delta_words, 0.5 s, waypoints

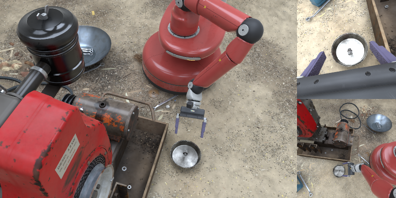R 194 1110 668, -15 60 -78, -98 0 18, 110. Camera 1249, 0 79 62, 100 0 0

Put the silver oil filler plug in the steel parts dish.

R right 2 up 13 away 11 tipaway 0
